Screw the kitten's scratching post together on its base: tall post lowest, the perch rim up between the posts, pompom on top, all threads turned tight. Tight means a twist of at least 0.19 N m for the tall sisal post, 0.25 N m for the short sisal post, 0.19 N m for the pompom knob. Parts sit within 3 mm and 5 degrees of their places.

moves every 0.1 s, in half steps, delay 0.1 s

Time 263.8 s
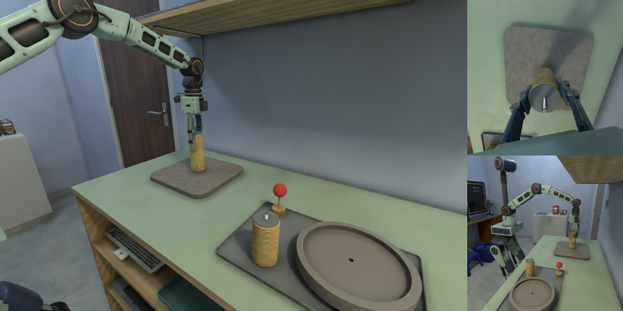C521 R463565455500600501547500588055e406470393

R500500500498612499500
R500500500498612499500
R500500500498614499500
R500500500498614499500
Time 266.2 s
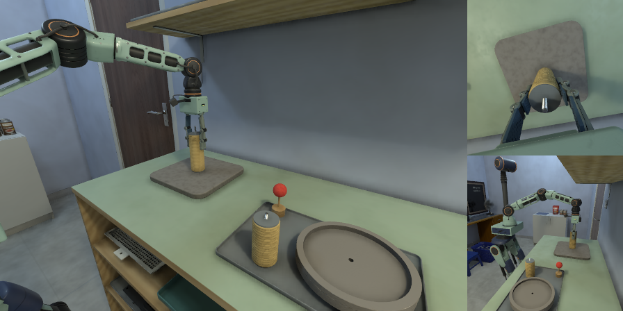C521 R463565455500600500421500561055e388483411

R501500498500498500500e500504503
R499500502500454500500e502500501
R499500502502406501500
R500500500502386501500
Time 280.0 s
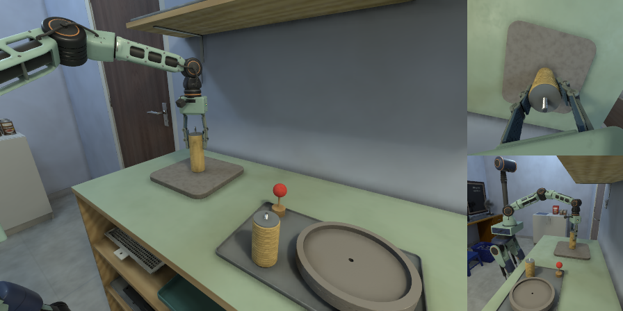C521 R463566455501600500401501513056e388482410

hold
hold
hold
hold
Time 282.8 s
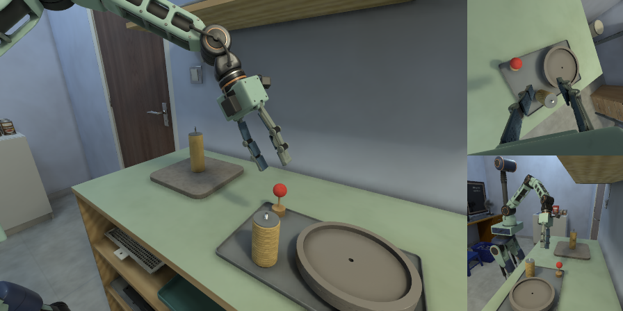C521 R525550359548583471562445445059e411462380

R526536467484494495500
R511520486
R502508497
R500500500498500499500
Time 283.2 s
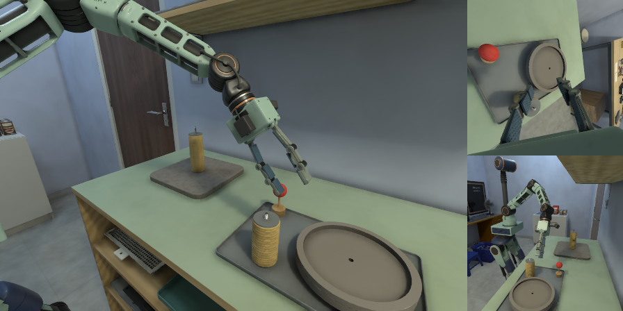C521 R530556353551578464563437454059e414466382

hold
R499504502
R500522500
R503544500500500500495
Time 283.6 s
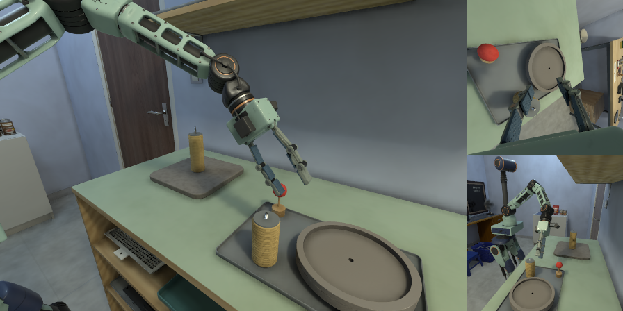C521 R530557353552577464563437455059e414467383

R507566498
R507580498500500500486
R510588497
R513588493500500500491
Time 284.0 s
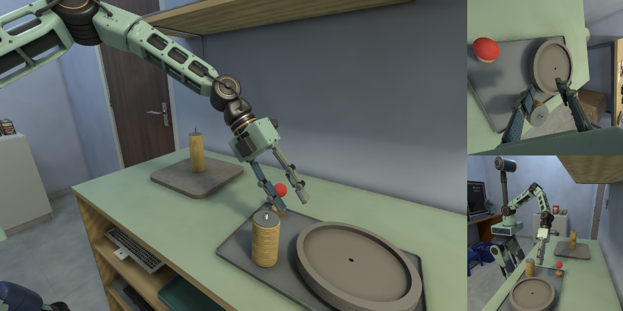C521 R531572353551578463563437455044e420477385

R521578486
R525566481
R523546483
R517530488
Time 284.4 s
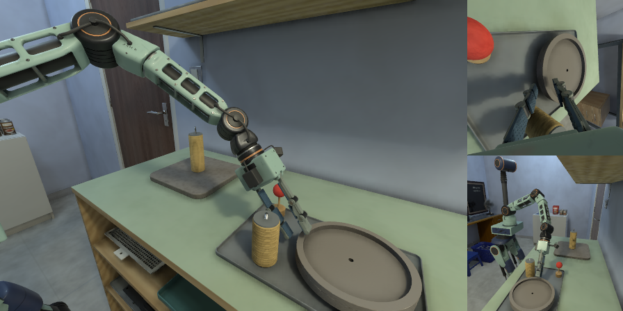C521 R536588349551578463563437455040e427487384

R508514496
R502504497
hold
R500500500500498500460
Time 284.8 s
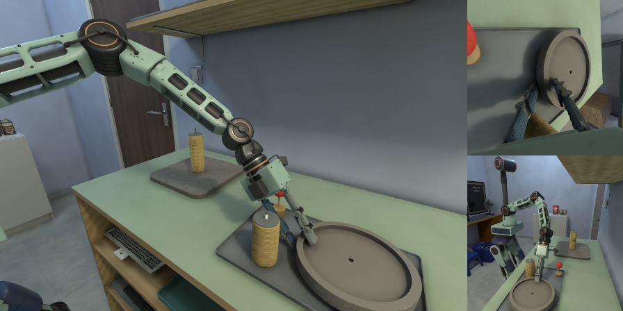C521 R537590348551578463563437455040e428489383

hold
R500500500500500500500
hold
hold
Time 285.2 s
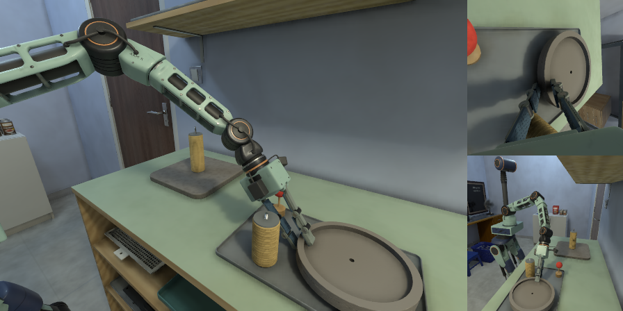C521 R537591348552577464563437455028e428489383

hold
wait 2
R500488500
R500474500
R500454500e486476502
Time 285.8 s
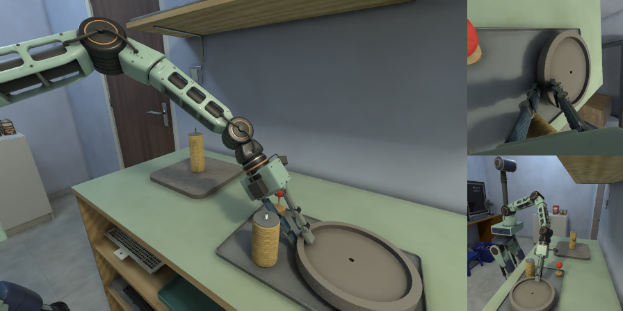C521 R537589348550578464564438455028e428487382

R498438503
R489424511
R481410521498498496500
R466408534497492498500
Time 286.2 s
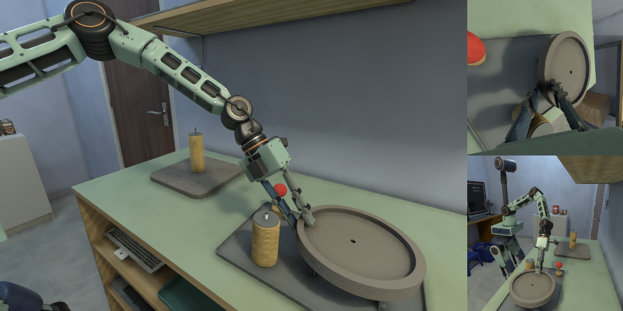C521 R535573351551578465564438455028e422477382

R452414546497488498500
R440430557497486498500
R432444569498482499500
R425456574498478499500
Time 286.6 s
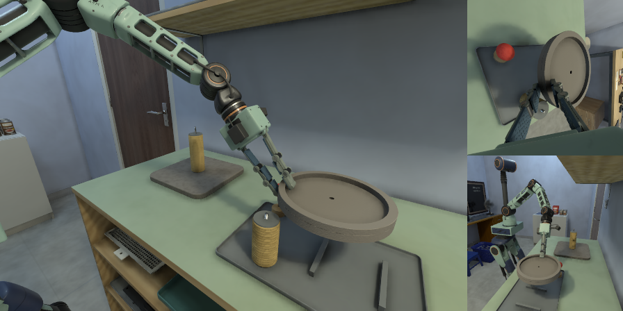C521 R523558362555578471568437463028e407462384

R421464576498476499500
R421470576498476499500
R423472577498476499500
R420470577498476499500
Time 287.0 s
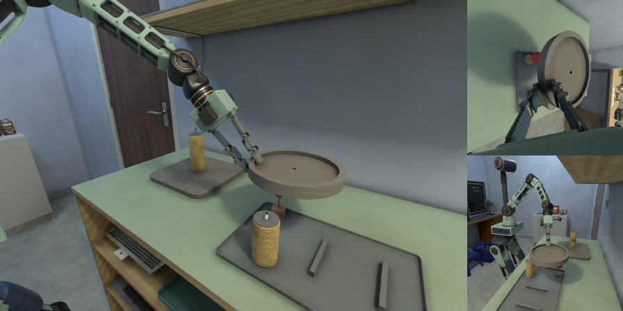C521 R506551379560578481574437476028e389451384

R420470577498476499500e421470497
R423470577498476499500e424474494
R423470577498476499500
R422468578500476497500
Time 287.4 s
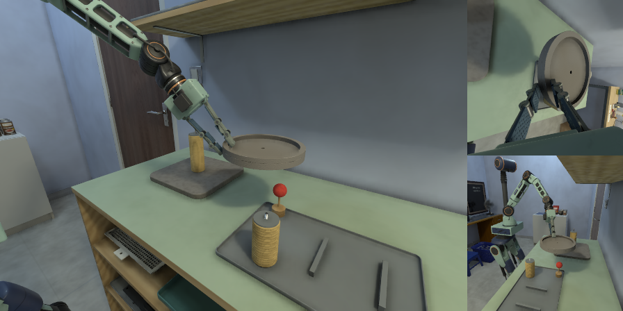C521 R488545395562578492577437490028e373444380

R422468578500476497500
R422470578498476499500
R422472578498476499500
R422474578500476497500
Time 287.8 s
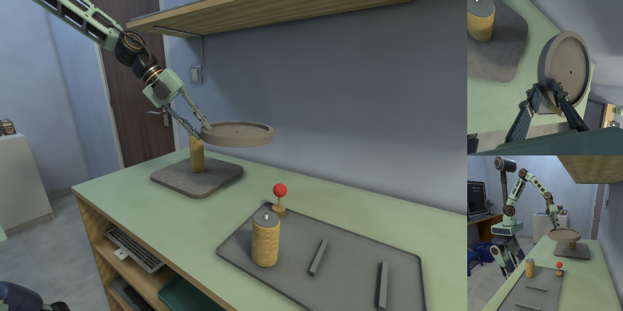C521 R471539411562578503578438505028e361439374

R422476581501476496500
R421480583500476497500
R422484581501478498500e462498491
R427490578501482498500
